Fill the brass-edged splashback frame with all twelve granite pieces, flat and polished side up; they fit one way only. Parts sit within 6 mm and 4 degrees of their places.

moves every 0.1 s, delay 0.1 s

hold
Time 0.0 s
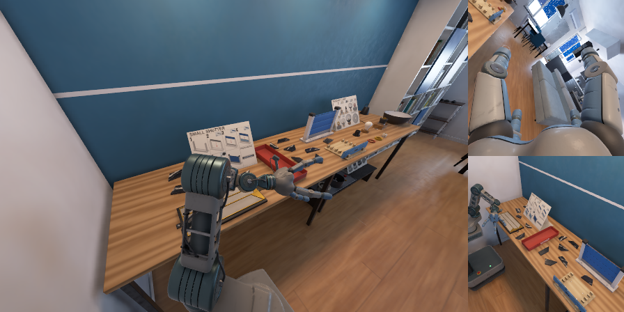C534 R574604362599507512513486402160t500407658i593500658m500593658r407500658e482558318 E466534

Ri503500499r497500499
Ri511500495r489500495
Ri518500490r482500490
Ri521500487r479500487
hold
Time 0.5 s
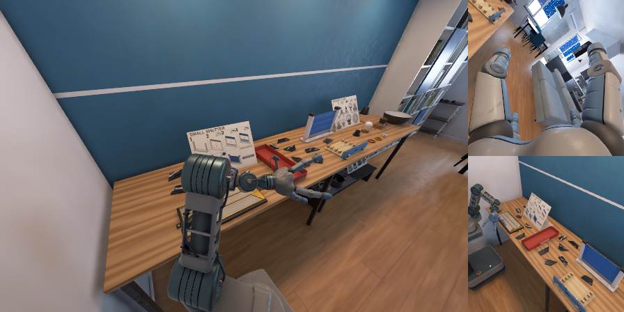C534 R574604362599507512513486402160t500407658i610500649m500593658r390500649e482558318 E466534

Ri512500491r488500491
Ri509500493r491500493
Ri507500494r493500494
Rt500501500m500499500
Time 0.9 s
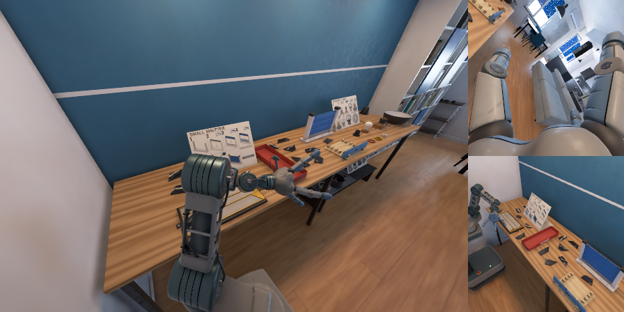C534 R574604362599507512513486402160t500407658i623500639m500593658r377500639e482558318 E466534

R499500500t500502501i501500499m500496501r499500499
R497500501498500501500t500508503i498500502m500488504r502500502
R490499503495498504500t500504500i499500500m500496500r501500500
R482499505491496507500
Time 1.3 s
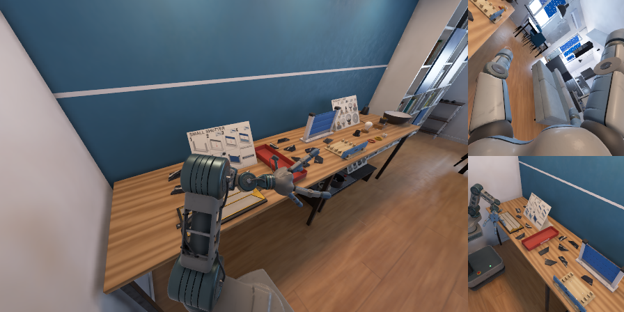C534 R572604363599510512514483402154t500413659i623500639m500585660r377500639e481557316 E466534

R471498507486493512500t500500498i501500499m500501498r499500499
R462498511482489518500t500503499m500499499
R456497512480484524500t500504499m500497499
R453498513481479528500t500504500m500497500
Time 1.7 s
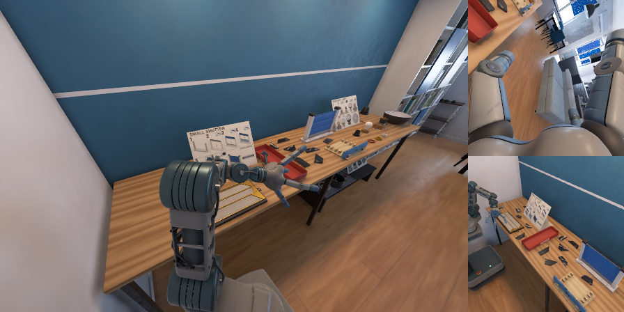C534 R557604367590537522535466413151t500415657i624500638m500585658r376500638e476551300 E466534

R452498514484473530500t500505500m500496500
R452497515487469531500t500505500m500496500
R453496515490467528500t500505500m500496500
R453497515493466523500t500505500m500495500
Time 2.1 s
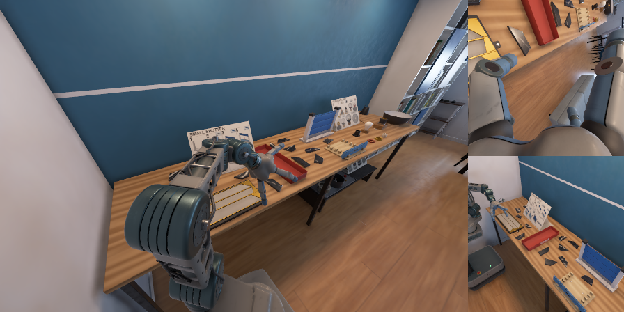C534 R535604374552575541580475445140t500421657i624500638m500580658r376500638e473551283 E466534

R452498513496467516500t500505500
R452499512497468510500t500505500m500495499
R451500513497470503500t500505500
R451501515497472496500t500505500m500495500
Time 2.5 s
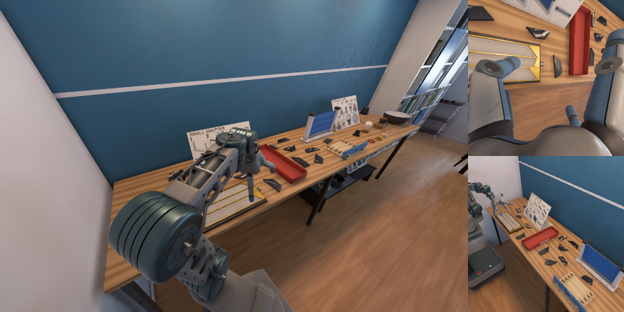C534 R513604380518583552598485489128t500428657i624500638m500575657r376500638e470552281 E466534

R450501516497474491500t500505500m500495500
R450501516497475487500t500505500m500494500
R450503515496475486500t500505500m500495500
R449506515495475485500t500505500m500495500
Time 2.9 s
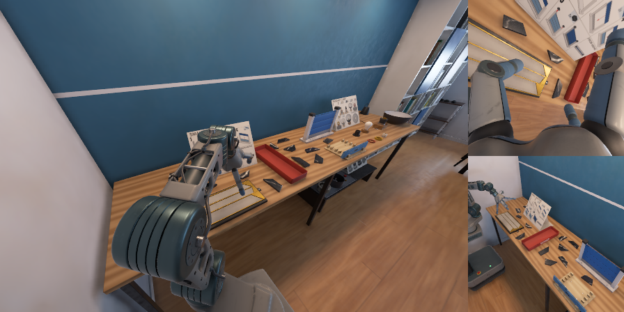C534 R492604387512584553591469528116t500434657i624500638m500569657r376500638e474551280 E466534

R449513515493475486500t500505500m500495500
R449520515491475487500t500505500m500495500
R450525516488474488500t500505500m500495500
R450529517485473490500t500505500m500495500
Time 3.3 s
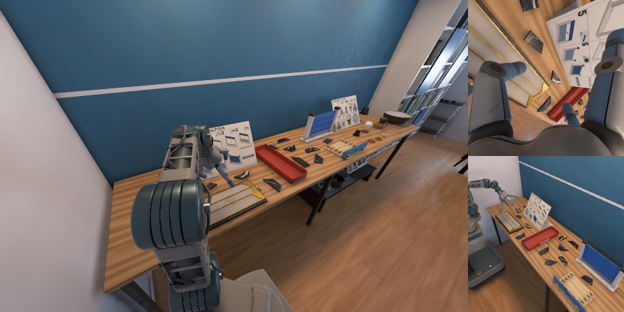C534 R470612393511588546566459563104t500440657i624500638m500563657r376500638e472551293 E466534

R450532517483473492500t500505500m500495500
R451532517482472494500t500505500m500494500
R450532516481471496500t500505500m500495500e480520555
R450532516482471498500t500505500m500494500
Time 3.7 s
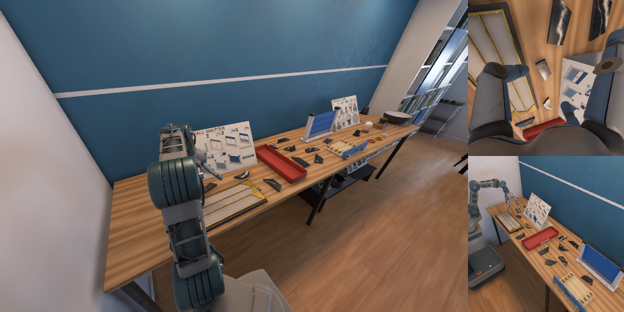C534 R448626399506597524529476592091t500447657i624500638m500557657r376500638e464557316 E466534

R451533516484472499500t500505500m500495500
R454532516486473500500t500504500m500494500
R461532514489476501500t500505500m500495500
R469530511493481502500t500504500m500495500
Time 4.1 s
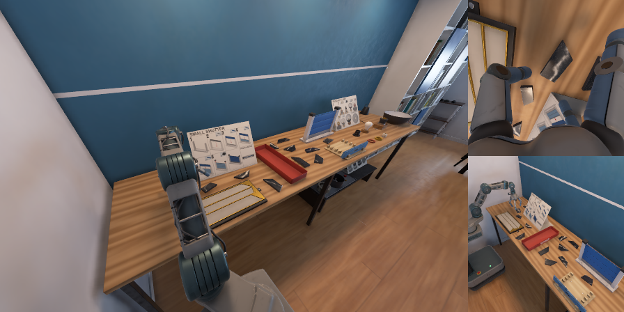C534 R429640405502600504490497599079t500452657i624500638m500551657r376500638e457569337 E466534

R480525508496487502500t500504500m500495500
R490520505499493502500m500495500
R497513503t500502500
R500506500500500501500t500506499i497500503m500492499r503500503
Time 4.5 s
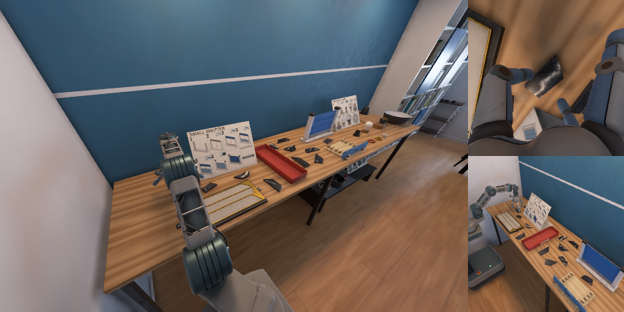C534 R423649407501600500478500597070t500456657i624500638m500546658r376500638e455575343 E466534

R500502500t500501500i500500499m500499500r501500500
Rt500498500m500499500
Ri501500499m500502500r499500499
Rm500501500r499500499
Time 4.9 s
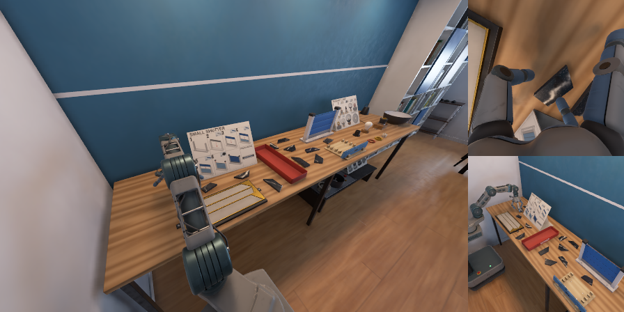C534 R423650407500600500478500598067t500457657i624500638m500543657r377500639e455575343 E466534

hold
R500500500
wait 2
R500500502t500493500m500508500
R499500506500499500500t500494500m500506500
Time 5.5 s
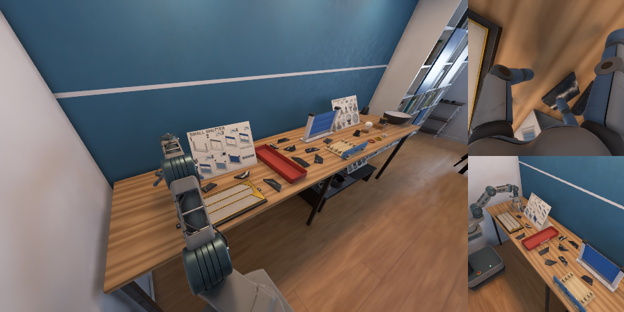C534 R422650407500600500478500598069t500456657i624500638m500544657r376500638e455576344 E466534

R498500511t500484500m500517500
R497500515500498500500t500475500m500526500
R498501514t500478500m500523500
R499501510
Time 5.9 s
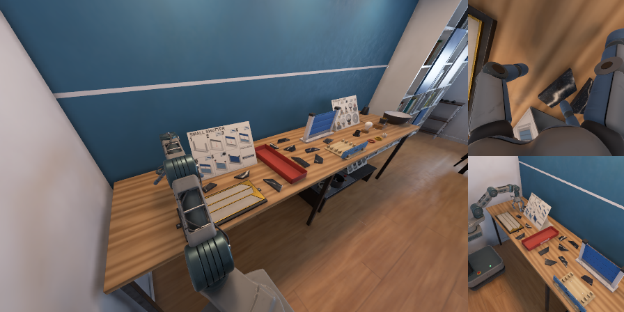C534 R422650412500600500476500597114t500433658i624500638m500566658r376500638e455580349 E466534

R499500505
hold
hold
hold
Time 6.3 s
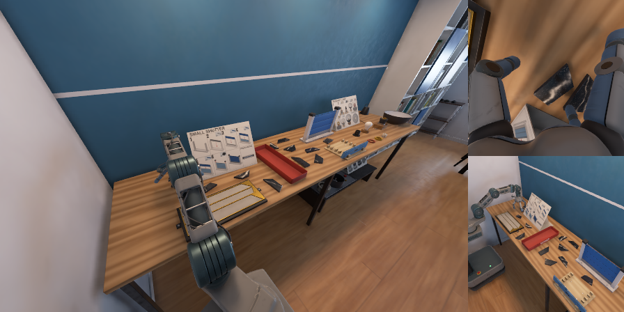C534 R421650414500600500476500597130t500426657i624500638m500574657r376500638e455582350 E466534

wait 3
R500501500
R500504501
R500510501
R500515502t500501500m500498500
R500518501t500505501i497500502m500493501r501500501
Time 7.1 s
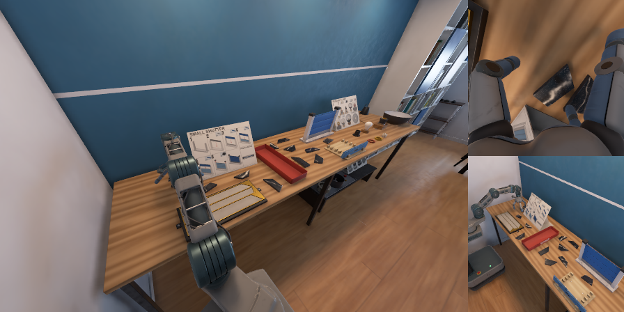C534 R421653414500600500476500597130t500426657i624500638m500574657r376500638e454583351 E466534

R500517501t500503500i500500499m500498500r500500499
R500512500t500503500i500500501m500495500r501500500
R500506500t500499500i502500499m500501500r499500499
R501502500t500499500
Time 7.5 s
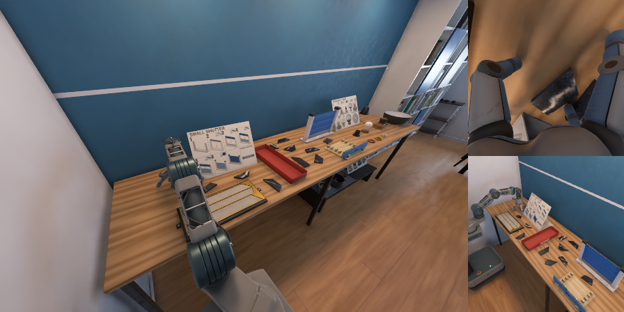C534 R421659414500600500476500597121t500430658i623500639m500570658r377500639e454584351 E466534

Rm500502500
R500500500
Rt500505500m500495500
Rt500511500m500489500
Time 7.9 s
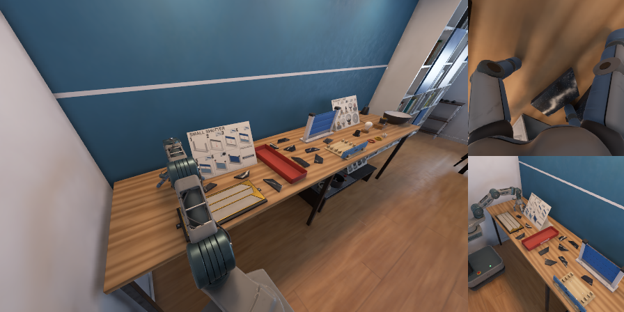C534 R421659414500600500476500597122t500430658i624500638m500570658r376500638e454584351 E466534

Rt500511500m500489500
Rt500505500m500501500
Rt500499500i499500501m500498500r502500502
Rt500505499i496500503m500488499r507500506
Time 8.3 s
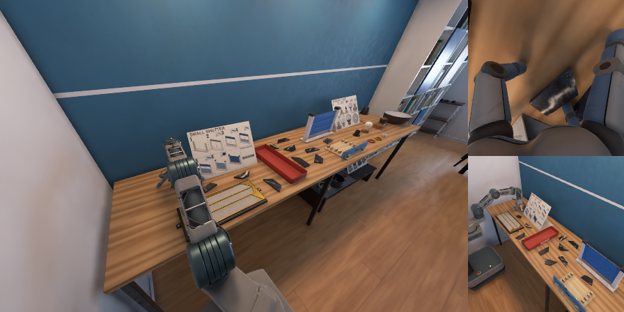C534 R421659414500600500476500597107t500439658i624500638m500565658r376500638e454584351 E466534

Rt500508499i493500506m500484499
Ri493500506m500486499r507500506
Rt500510499i493500505m500486498r507500505
Rt500498500i506500495m500504500r494500494
